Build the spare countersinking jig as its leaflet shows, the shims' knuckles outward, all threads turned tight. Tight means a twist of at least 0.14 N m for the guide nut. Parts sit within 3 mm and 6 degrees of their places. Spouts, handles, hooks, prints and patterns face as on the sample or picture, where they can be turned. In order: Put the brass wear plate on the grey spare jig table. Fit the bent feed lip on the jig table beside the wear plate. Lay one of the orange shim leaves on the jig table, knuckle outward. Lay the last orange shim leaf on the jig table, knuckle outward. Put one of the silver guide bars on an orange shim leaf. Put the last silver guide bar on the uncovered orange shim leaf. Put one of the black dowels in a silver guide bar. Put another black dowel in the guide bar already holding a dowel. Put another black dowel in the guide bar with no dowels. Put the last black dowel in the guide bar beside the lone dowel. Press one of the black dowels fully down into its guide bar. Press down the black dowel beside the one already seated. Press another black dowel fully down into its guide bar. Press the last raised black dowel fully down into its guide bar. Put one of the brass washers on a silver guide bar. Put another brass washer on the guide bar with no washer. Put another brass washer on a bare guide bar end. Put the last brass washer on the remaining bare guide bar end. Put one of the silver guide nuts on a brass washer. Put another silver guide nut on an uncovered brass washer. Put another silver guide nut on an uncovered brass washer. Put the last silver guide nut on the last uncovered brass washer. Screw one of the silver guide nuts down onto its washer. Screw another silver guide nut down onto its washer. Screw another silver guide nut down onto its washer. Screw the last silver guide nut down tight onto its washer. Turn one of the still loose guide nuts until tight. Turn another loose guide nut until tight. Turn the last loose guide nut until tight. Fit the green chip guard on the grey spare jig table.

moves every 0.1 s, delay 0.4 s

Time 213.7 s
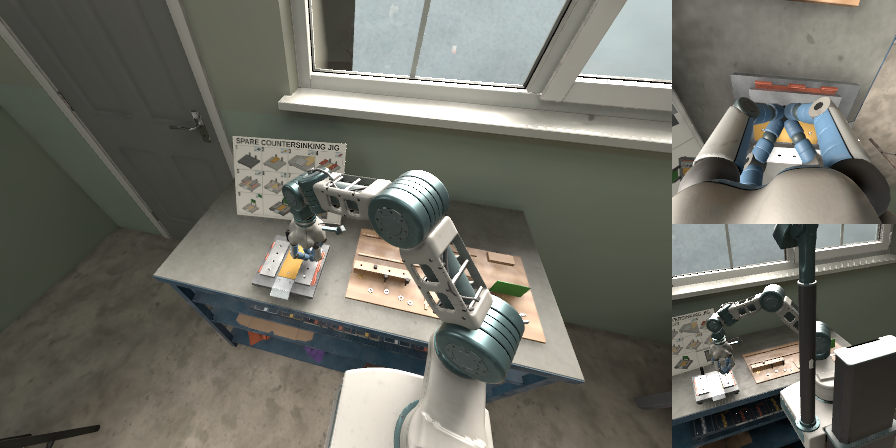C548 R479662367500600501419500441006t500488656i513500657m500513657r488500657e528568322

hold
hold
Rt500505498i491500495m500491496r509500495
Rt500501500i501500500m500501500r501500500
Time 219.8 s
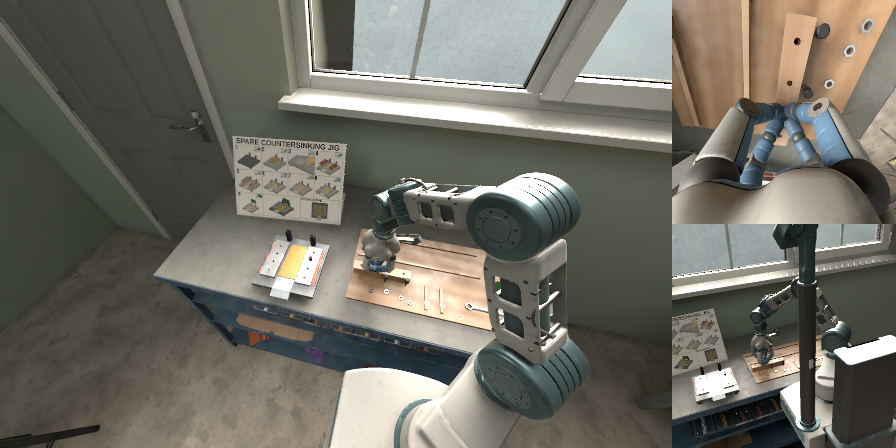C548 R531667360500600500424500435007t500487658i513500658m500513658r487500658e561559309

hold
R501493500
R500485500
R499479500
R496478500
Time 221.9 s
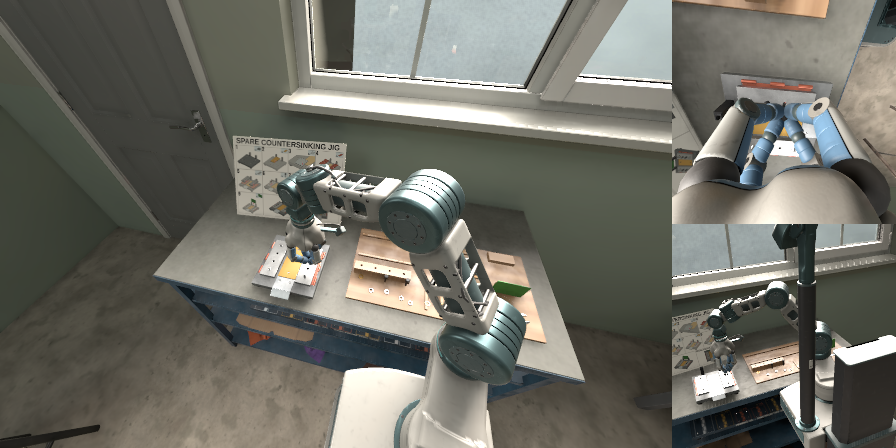C548 R478655359501600500419501441006t500488657i513500657m500513657r487500657e531564316

hold
hold
hold
R500504500
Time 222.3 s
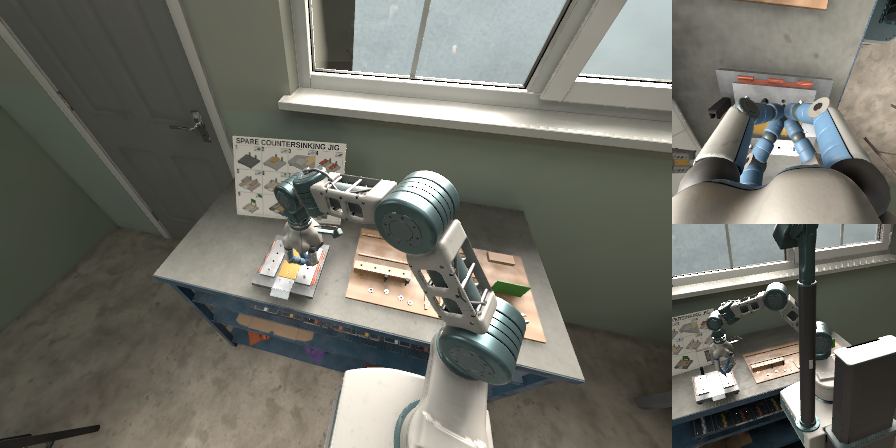C548 R477656359500600500419500441006t500488657i513500657m500513657r487500657e530565317

R500508500
R501510500
R501509500
R500508500
R500506500
hold
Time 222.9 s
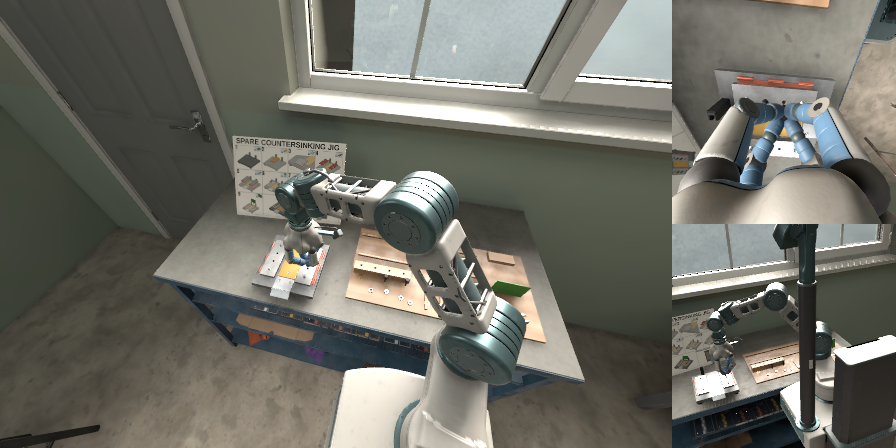C548 R477659359500600500419500441006t500488657i513500657m500513657r487500657e529566317

hold
hold
R500504500
R500507500
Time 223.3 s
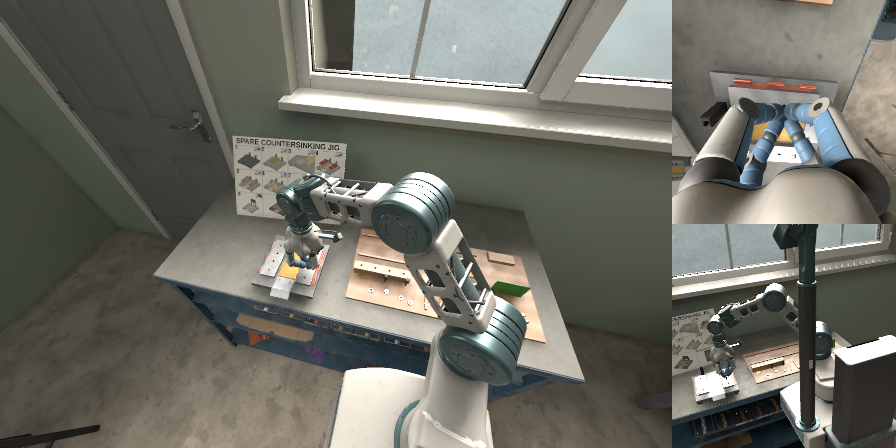C548 R477661359500600500419500441006t500488657i513500657m500513657r487500657e529567318

R500509500
R501509500
R501509500
R501508500
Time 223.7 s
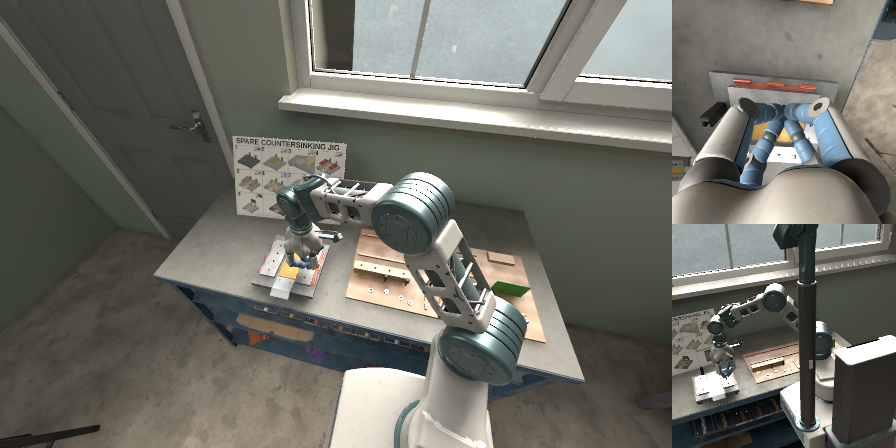C548 R477662359500600500419500441006t500488657i513500657m500513657r487500657e529567318

R500506500
hold
hold
hold
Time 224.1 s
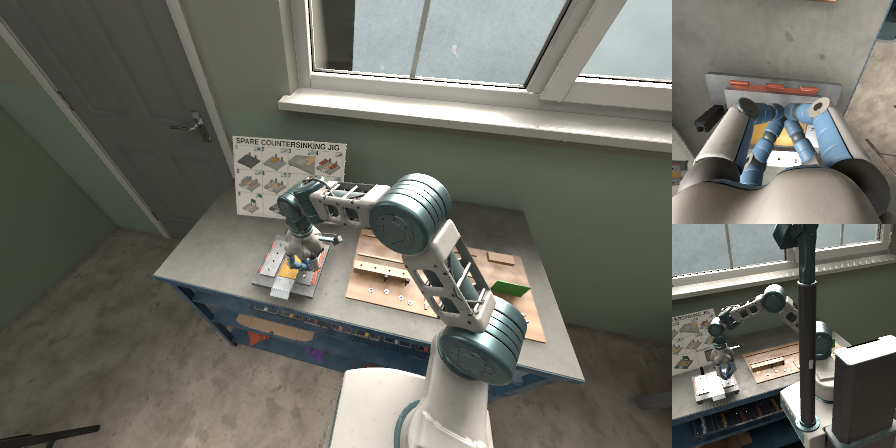C548 R477665359500600500419500441006t500488657i513500657m500513657r487500657e528568319

Rt500505497i492500496m500490495r509500495
R501501500t500499500i501500500m500499500r501500500
R501500500t500498500i502500500m500502500r498500500
R500498500t500497500i503500500m500504500r496500500
R500494500
R500489500
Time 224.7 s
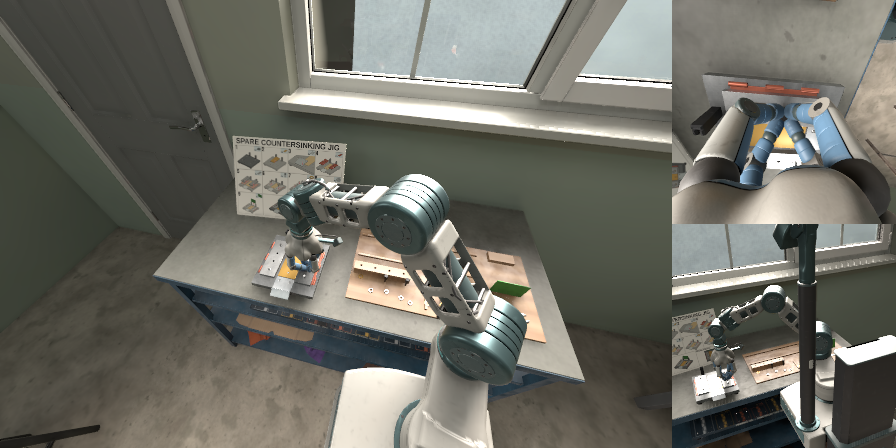C548 R477666359500600500419500441007t500487657i513500657m500513658r487500657e528568319

R500486500t500499500
R500488500
R500493500t500499500i501500500
R500497500
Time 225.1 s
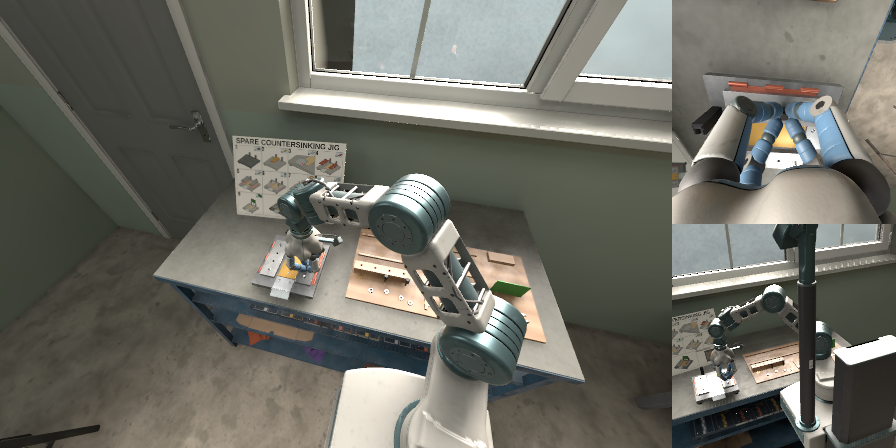C548 R477665359500600500419500441013t500484657i516500657m500516658r484500658e528567318

hold
hold
R500494500
R501487500
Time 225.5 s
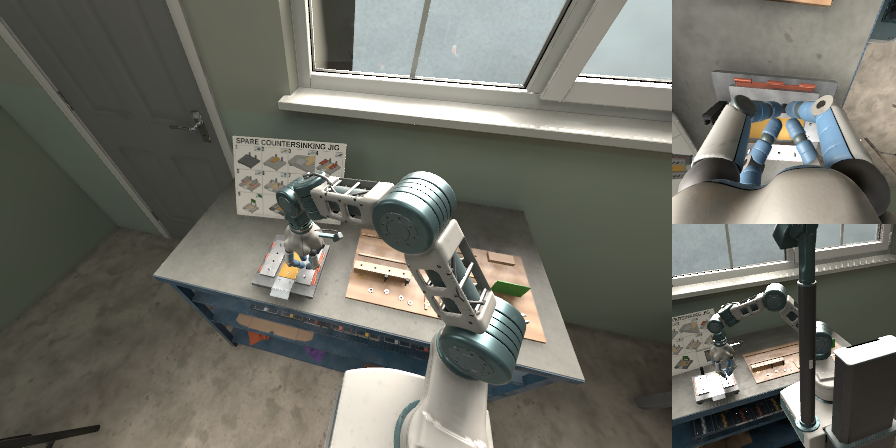C548 R477660359500600500419500441015t500483657i517500657m500517658r483500657e529566318

R506482499
R512483498
R515487498
R514492498
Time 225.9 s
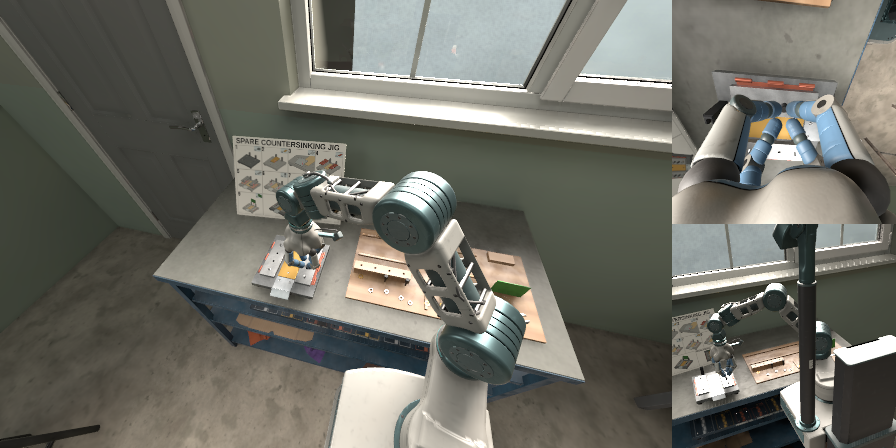C548 R477658359500600500419500441015t500483657i517500657m500517658r483500657e530565317

R509497499
hold
hold
hold
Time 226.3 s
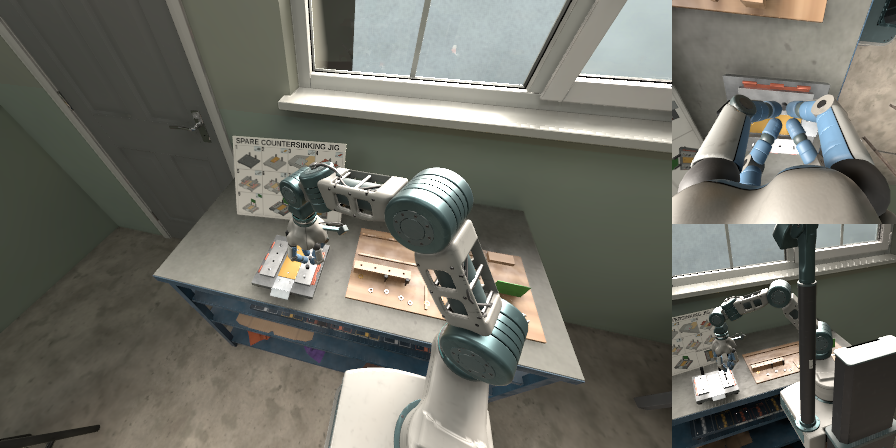C548 R481652358500600500419500441015t500483657i517500657m500517658r483500657e534562315

hold
hold
hold
Rt500496502i506500502m500504501r494500502
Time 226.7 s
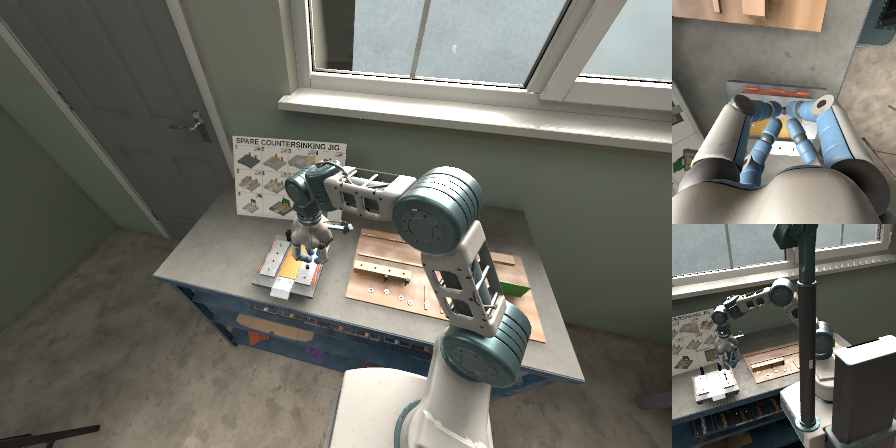C548 R483651358500600500419500441015t500483657i517500657m500517658r483500657e535561314

Rt500478507i531500508m500522506r471500507
Rt500451507i561500505m500549507r429500502
Rt500442502i593500484m500566500r411500487
Rt500446494i580500475m500558494r419500474
Rt500466492m500537492r450500475
Ri522500485
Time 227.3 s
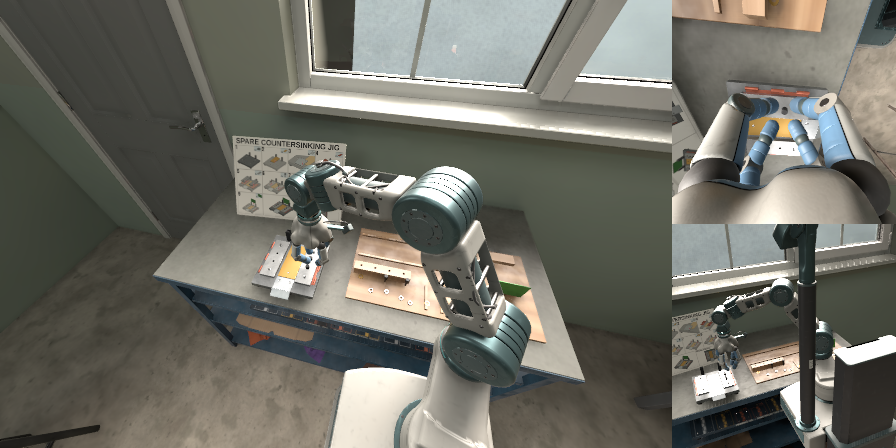C548 R483651358500600500419500441037t500471662i532500662m500527661r469500662e535561314

Rt500494498i509500492r491500493
Ri505500496r496500497
R500498500t500512500m500489500
R501494500m500488500
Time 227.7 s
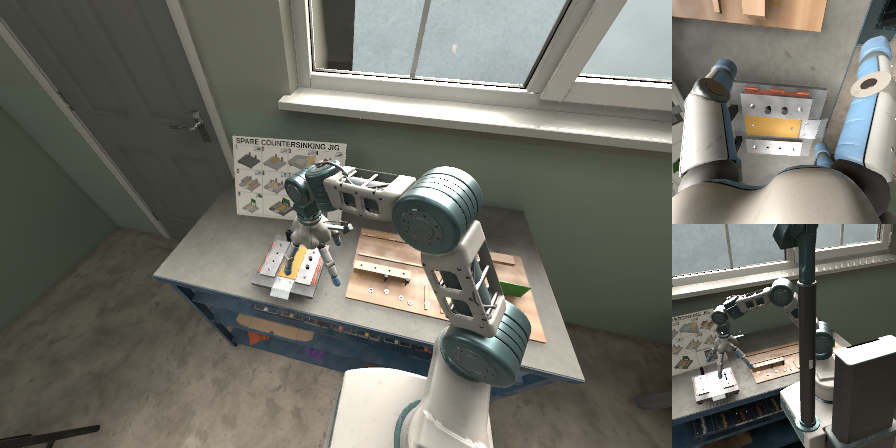C548 R483651358500600500419500441160t500408658i619500642m500591658r380500641e535561314

R504492499500502500500t500511500m500489500
R509492499500504500500t500510499m500490499
R514494498500505500500t500511500m500489500
R519496497500507500500t500511500m500489500
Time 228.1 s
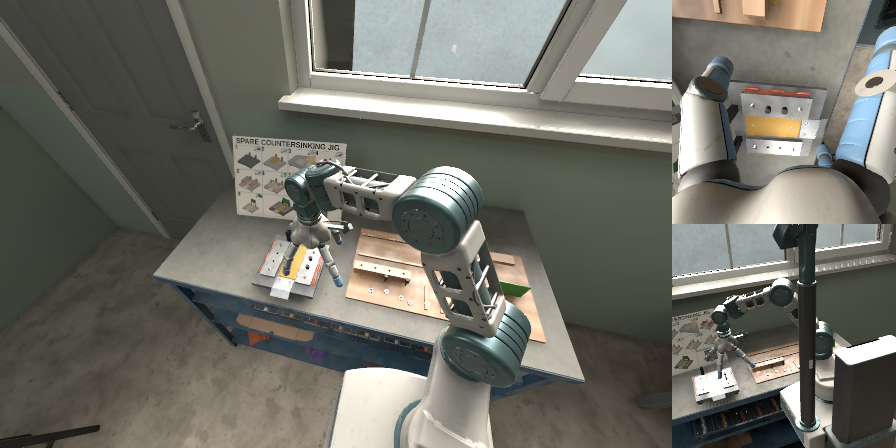C548 R484651358500600500419500441157t500413658i624500638m500588658r376500638e535561314

R522498497500508500500t500512500m500489500
R523500497500509500500t500511500m500489500
R523501498500510500500t500511500m500489500
R522501497500510500500t500512500m500489500
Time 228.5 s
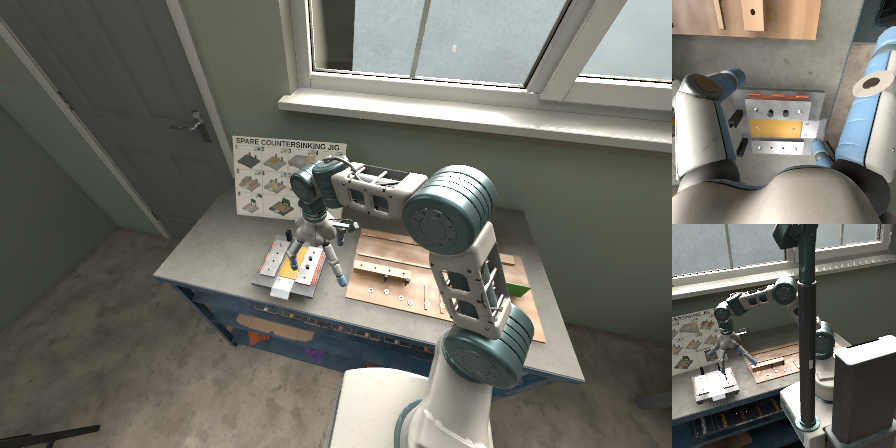C548 R488648357500600500416500446129t500427658i624500638m500575658r376500638e538560313

R521501497500510500500t500512500m500489500
R521501497500509500500t500512500m500489500
R521501498499509499500t500512500m500488500
R520501498499510499500t500512500m500488500
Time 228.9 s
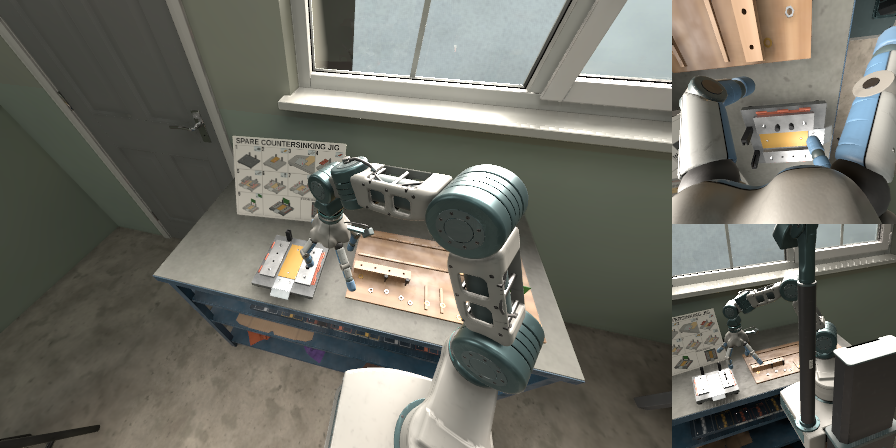C548 R498648356500600500409500458103t500440658i624500638m500563658r376500638e545557310

R519501498500510500500t500513500m500487500
R519501497500510500500t500513500m500487500
R520501497500510500500t500513500m500487500
R519501498500510500500t500513500m500487500
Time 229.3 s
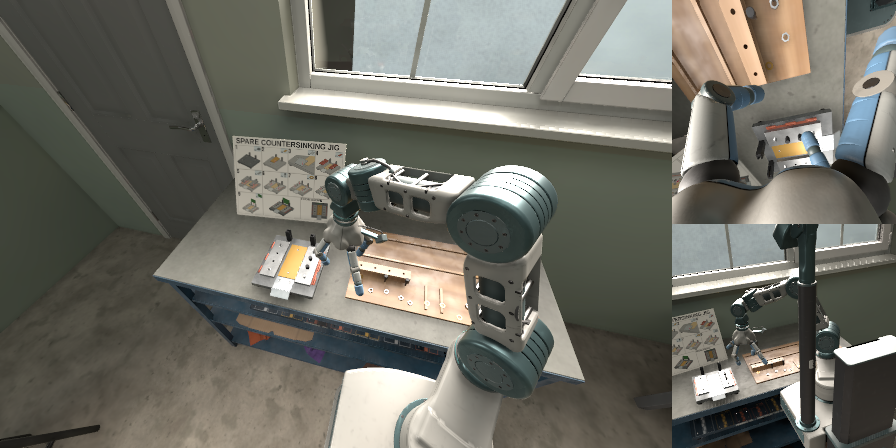C548 R507649355500600500404500473072t500457658i624500638m500548658r376500638e552555306

R519501498500509500500t500508500m500487500
R520501498500509500500t500506500m500487500
R521502497500510500500t500504498i499500501m500495498
R521502497500510500500t500509497i497500502m500491496r502500502
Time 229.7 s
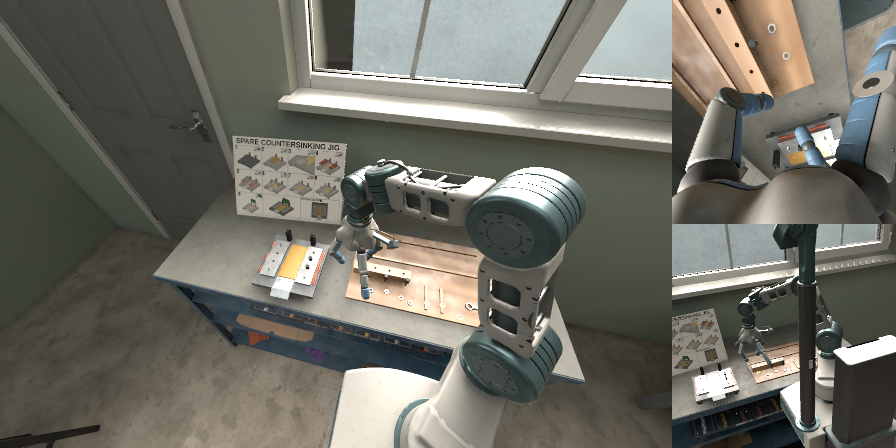C548 R516649354500600500401500488042t500473658i624500638m500533658r376500638e557554303

R521502497500510499500t500503499i499500500m500496498r501500500
R522502497500510499500t500505498i498500502m500490497r502500502
R522503497500509500500t500506497i494500505m500486495r506500505
R522503498500508500500t500497501i502500499m500502502r499500499
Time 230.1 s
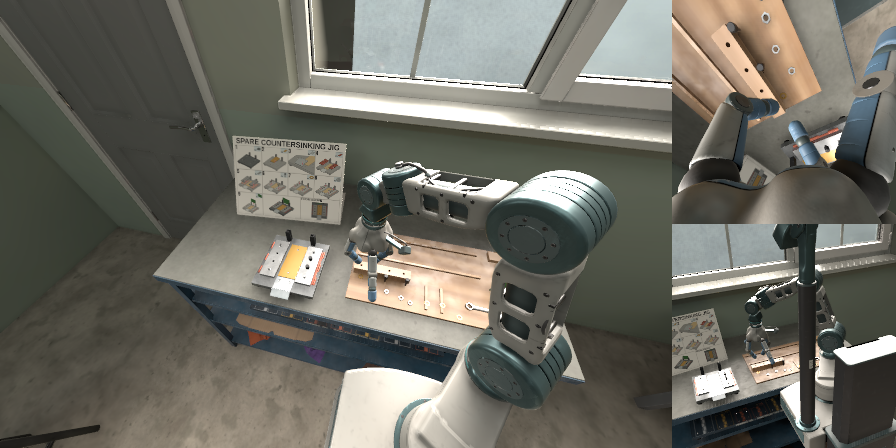C548 R523650353500600500400500501025t500479657i624500638m500523657r376500638e561553301

R519504498500507500500t500495503
R515506498500506500500
R511507498500504500500
R507507499500503500500
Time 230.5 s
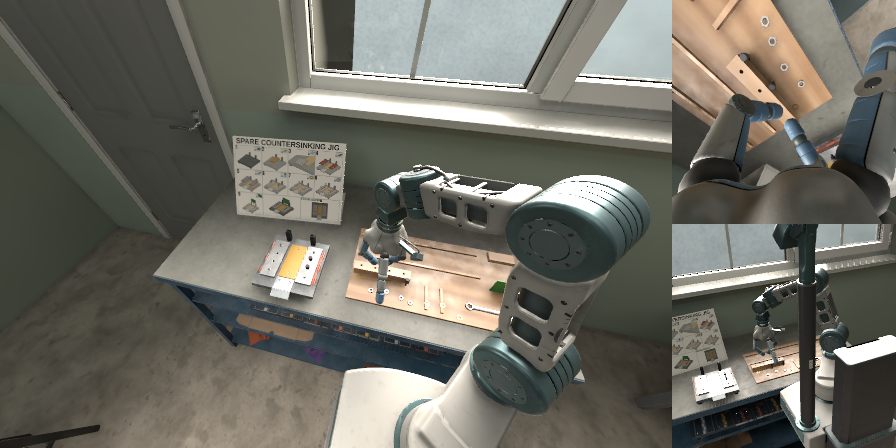C548 R532651352500600500401500515006t500486654i620500641m500512653r379500641e566552298

R503505500500502500500
hold
hold
R500500500
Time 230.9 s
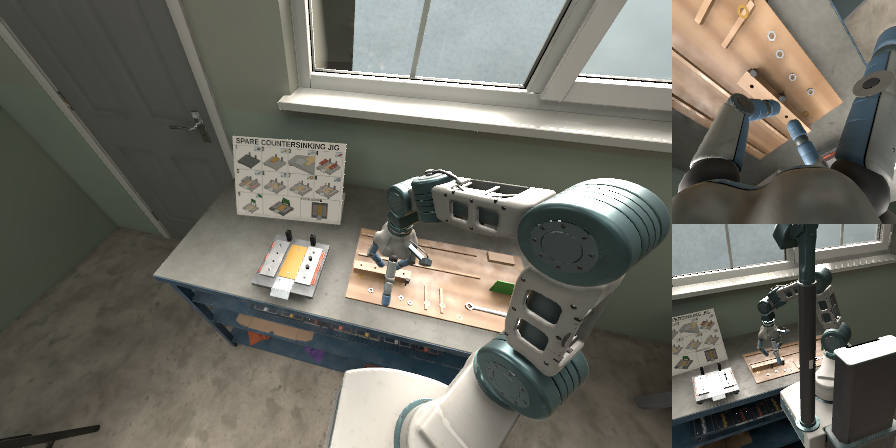C548 R538653351500600500403500522021t500480658i624500638m500520657r376500638e569552296

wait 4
R500508500e499505504
R500516501e497508508
R500520500
R499521500500500500500
R499520500
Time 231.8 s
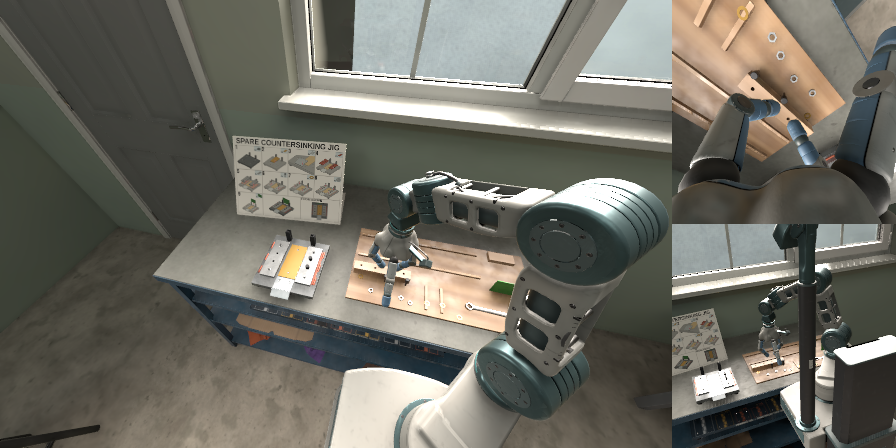C548 R539655351500600500403500523021t500480658i624500638m500520657r376500638e569552297

R500518500
R501514500
R501509500
R500504500
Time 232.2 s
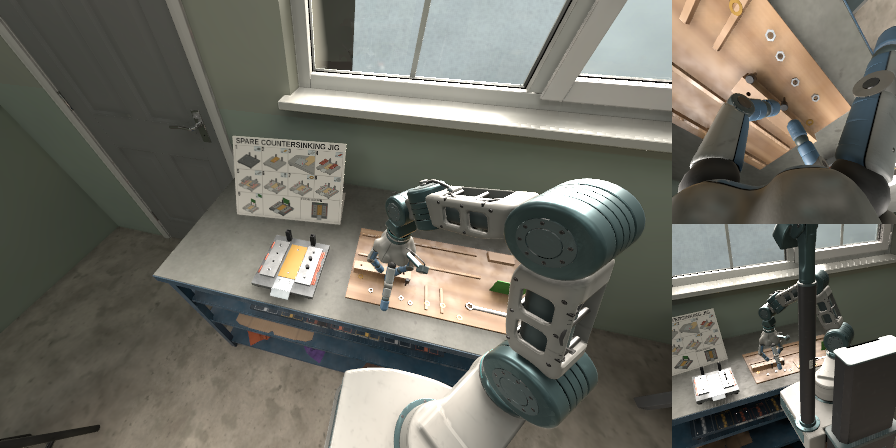C548 R539662351500600500403500523021t500480658i624500638m500520657r376500638e567554300

hold
hold
hold
Rt500505500m500496500
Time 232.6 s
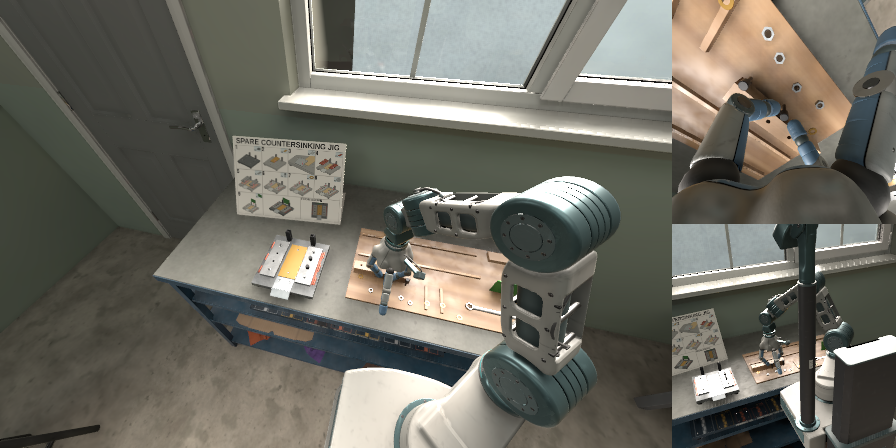C548 R539668351500600500403500523021t500480658i624500638m500520657r376500638e565556303

hold
Rt500506500m500496500
Rt500506500m500496500
Rt500506500m500496500
Rm500498500
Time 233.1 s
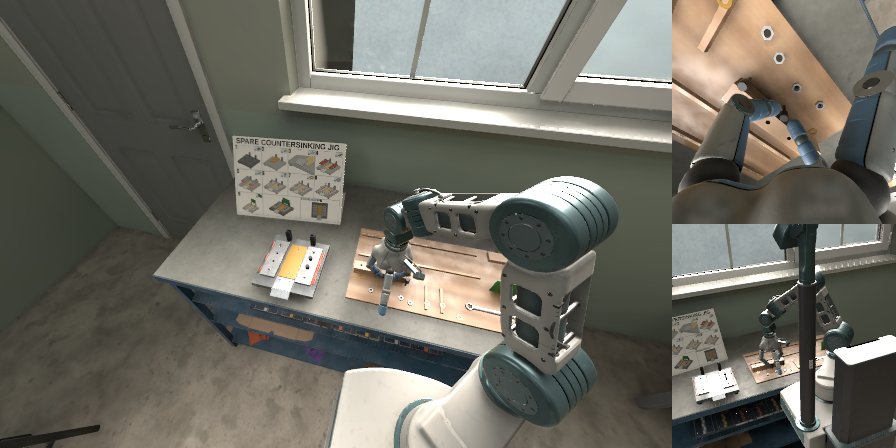C548 R539668351500600500403500523015t500483658i624500638m500518657r376500638e565556303

Rt500503498i499500501m500494497r501500501
Rt500506495i496500504m500488493r505500504
Rt500509493i493500506m500483490r507500506
Rt500509494i493500506m500485491
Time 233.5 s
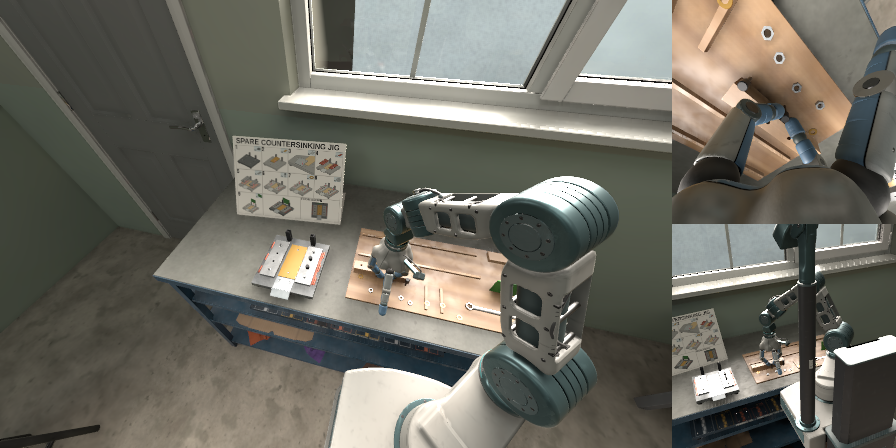C548 R539668352500600500403500524009t500488658i624500638m500516658r376500638e565556303

Rt500510495i493500506m500486492r507500505
Ri493500505m500486493r507500505
Ri493500505r507500505
Ri493500505r507500505
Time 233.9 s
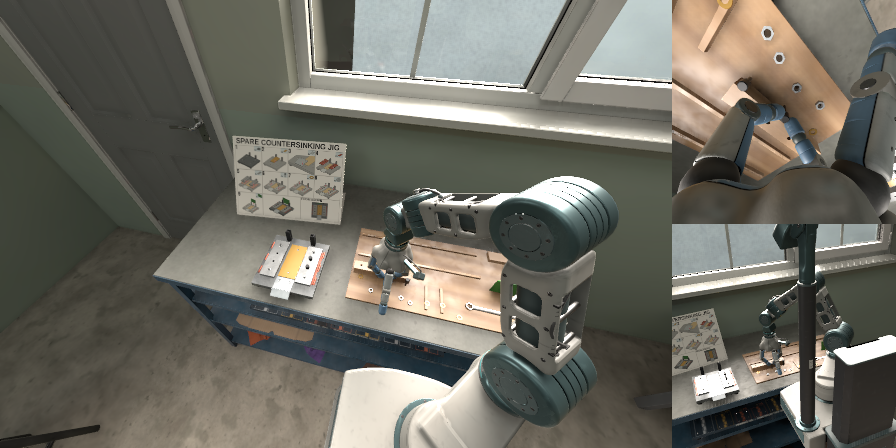C548 R539668351500600500403500524007t500488657i620500642m500514657r381500642e565556303

Ri493500505r507500505
R500496500i493500505m500485492r507500504
R500489500i496500502r507500504
R500483500i500500499r508500504
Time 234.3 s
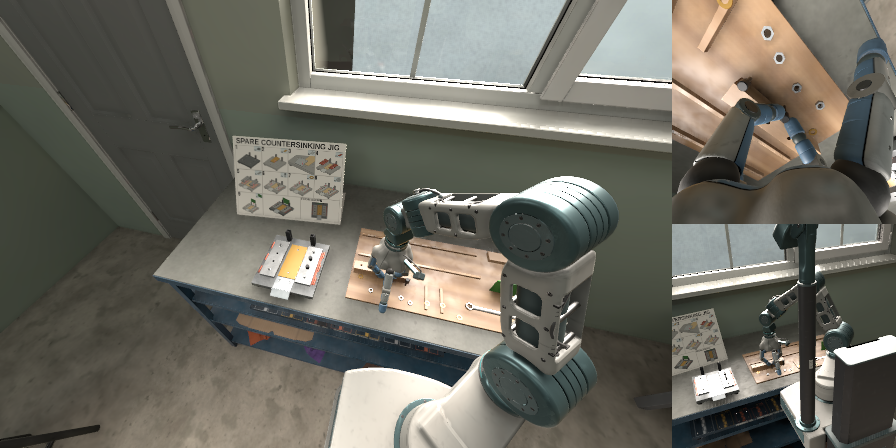C548 R539668351500600500403500524007t500489657i612500648m500514657r388500648e565556303

R500480500i503500498r507500504
R496478501
R487477503
R475479506499498500500
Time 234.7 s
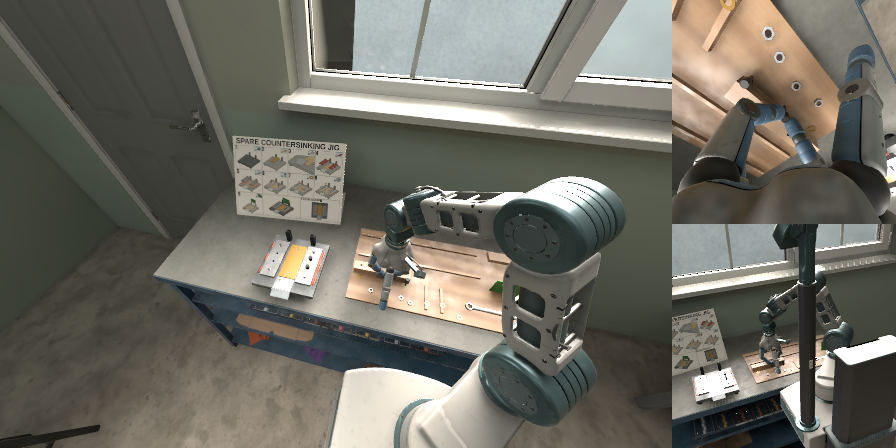C548 R539664352500600500403500523007t500489657i606500652m500515657r397500653e566555301

R462484510
R453490512500498500500
R449494513500497500500
R449496513500497500500
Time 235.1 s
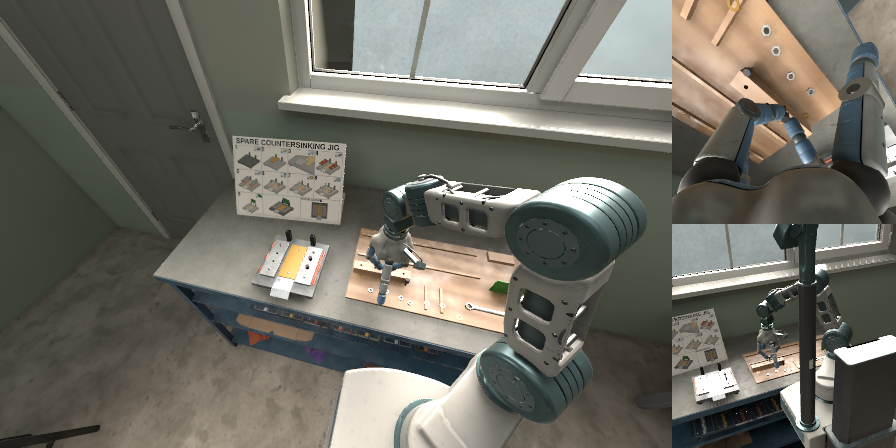C548 R535656352500600500403500523007t500489657i608500651m500515657r402500656e567553299

R449498513500497500500
R449498513500497500500
R449498513501497500500
R449498513501497500500
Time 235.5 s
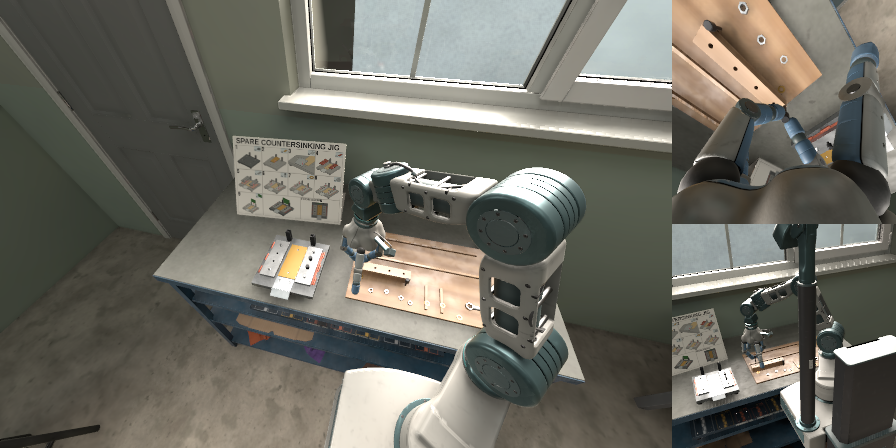C548 R515652357500600500402500519007t500489657i608500651m500515657r402500656e557555305

R449498513501497500500e464518517
R449498513500497501500
R449498512500497501500
R449499513501497501500
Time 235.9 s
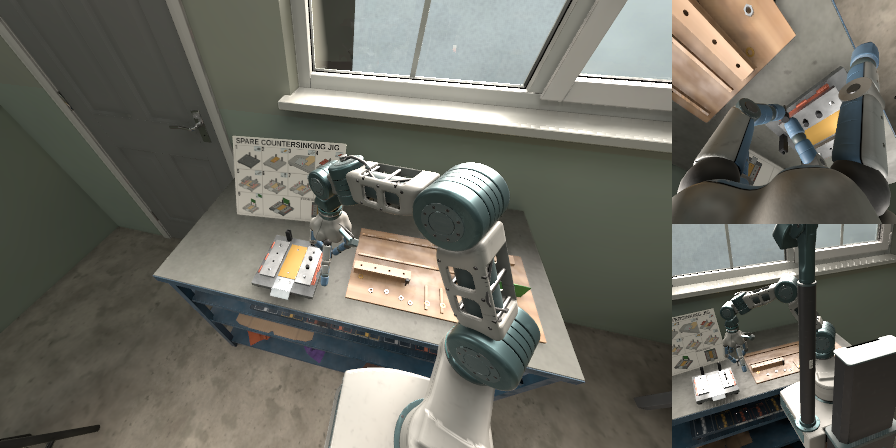C548 R494651363501600500401501515007t500489657i608500651m500515657r402500656e542559314

R449501513501497500500
R454504512
R461509510500498500500
R472513507
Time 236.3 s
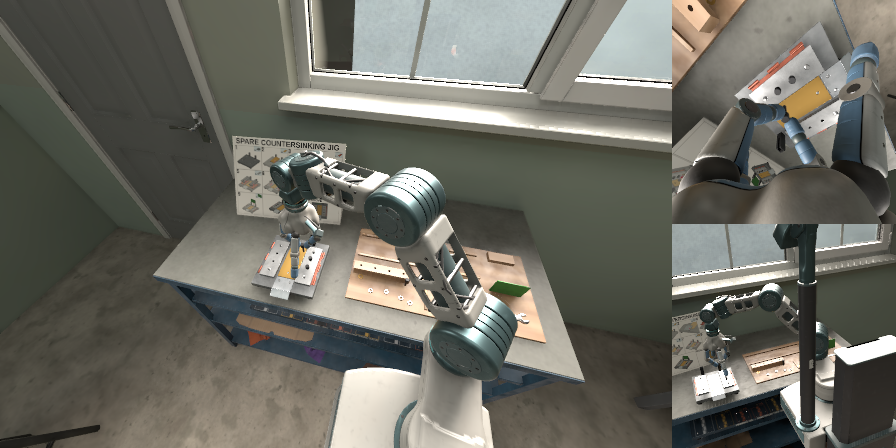C548 R472650368500600499401500511007t500489657i608500651m500515657r402500656e526567322

R485514504501499501500t500508496
R494511501
R499505500
hold
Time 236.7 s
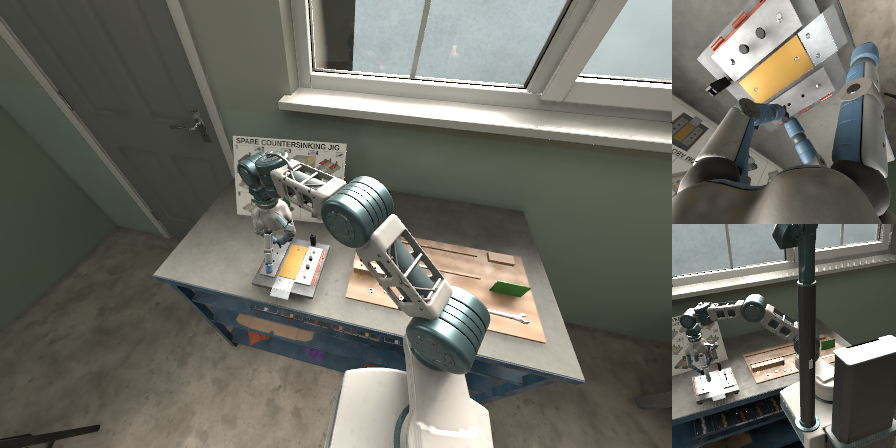C548 R452654373501600499400501507007t500489657i608500651m500515657r402500656e507577328

hold
hold
hold
R500500500
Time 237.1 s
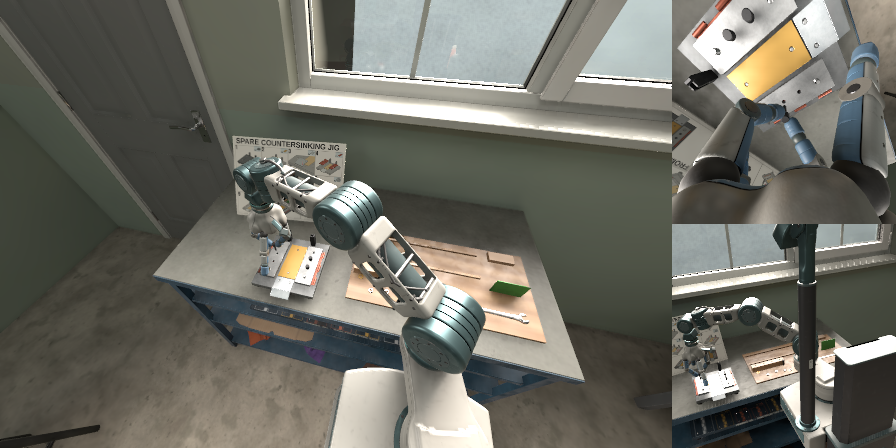C548 R451657374500600500400500507007t500488657i608500651m500514657r402500656e505579329

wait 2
R501504500
R501508500
R501511500
R501510499
R500509499
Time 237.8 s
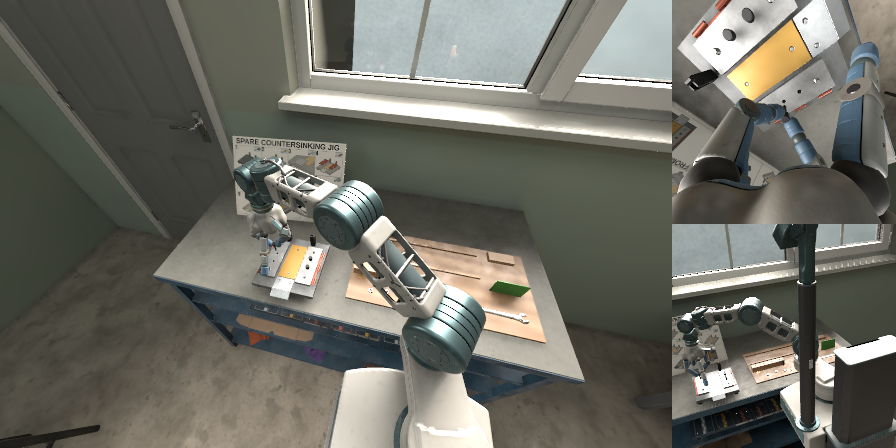C548 R451657374500600500400500507007t500488657i608500651m500514657r402500656e505579329

R500507500
hold
hold
hold
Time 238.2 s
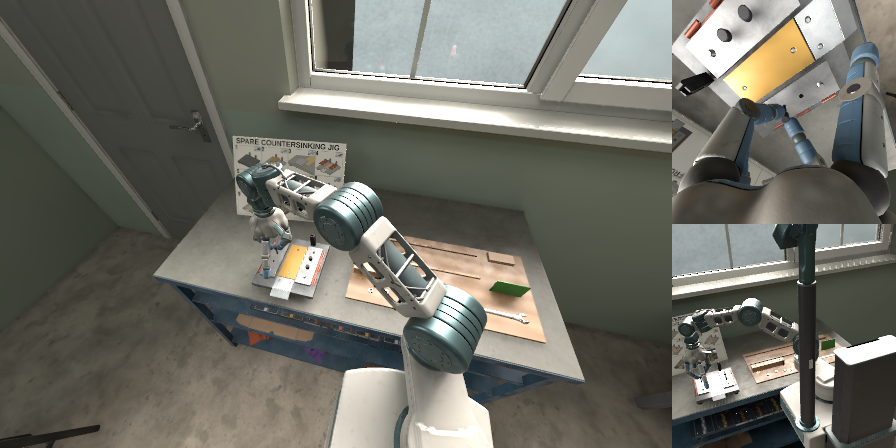C548 R451661374500600500400500507007t500488657i608500651m500514657r402500656e505580329

R500504500
R500507500
R500508500
R500508500
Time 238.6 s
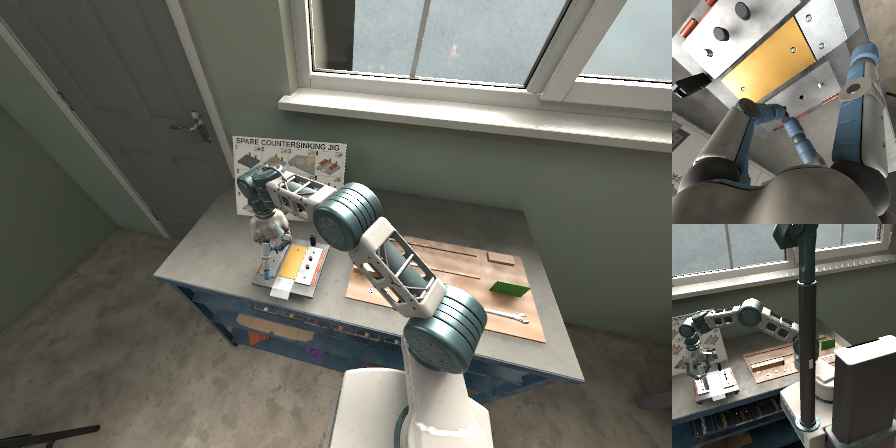C548 R451662374500600500400500507007t500488657i608500651m500514657r402500656e505580329

R501509500
R501509499
hold
R500504499
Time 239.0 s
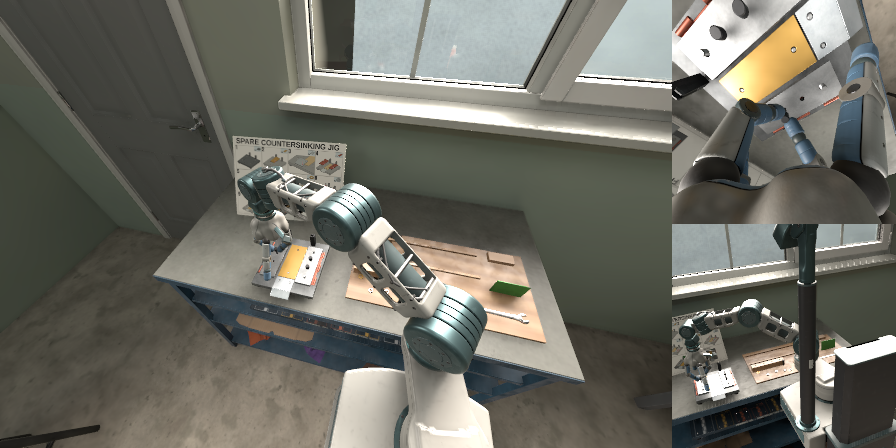C548 R451664374500600500400500507007t500488657i608500651m500514657r402500656e505581330

hold
hold
Rt500504498m500492496
R500501500t500501500m500499500
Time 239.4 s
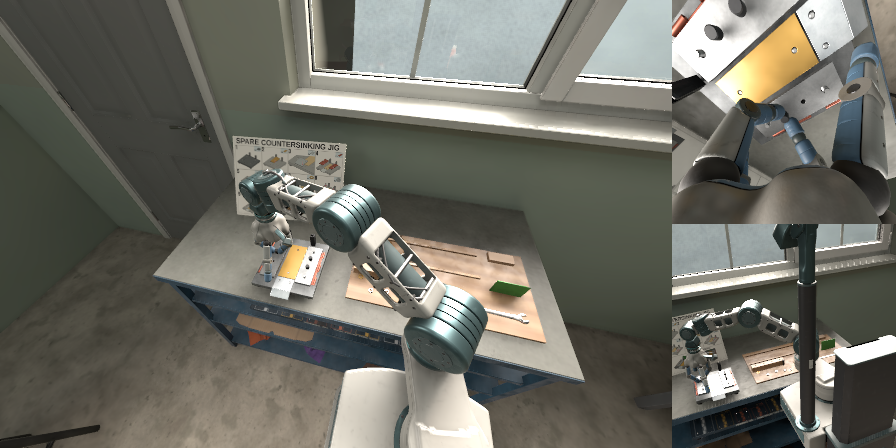C548 R451666374500600500400500507007t500488657i608500651m500514657r402500656e505582330

Rt500498500m500502500
R500499500t500497500m500503500
R500494499
R500488500
R500485500t500498500i505500496m500499500r491500495
